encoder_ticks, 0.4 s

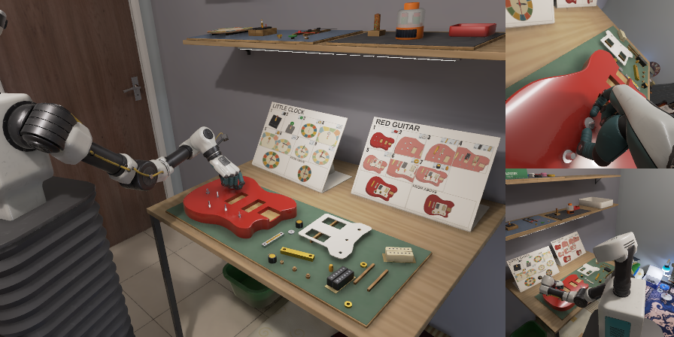R joints 43 2 51 -35 -97 97, 567 -338 834, 0 -1 -100, -19 -98 1, 12, tips 19 28 106, 17 66 108, 7 45 63, -10 43 56, -22 42 51. Torso joints 348. Base. Camera -558 -1007 1504, 81 42 -41, 42 -90 -8
2537,2067,2634,1651,941,3150,12,19,28,106,17,66,108,7,45,63,-10,43,56,-22,42,51,348,0,0,2048

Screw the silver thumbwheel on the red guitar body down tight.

2482,2072,2730,1656,992,3009,11,18,28,106,17,65,108,6,43,73,-10,41,61,-21,39,56,348,0,0,2048
